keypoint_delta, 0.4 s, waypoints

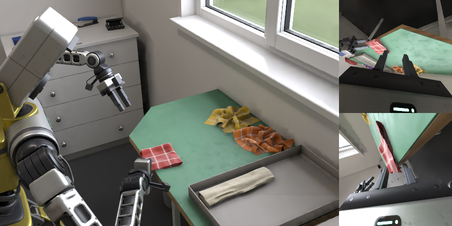R -113 864 1109, 16 37 92, -6 93 -37, 39. L -213 748 1352, 48 82 -33, 38 15 91, 40. Base. Camera 875, -3 50 86, 100 5 0

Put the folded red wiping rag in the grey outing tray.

R500498500498521491501478507 B500500500
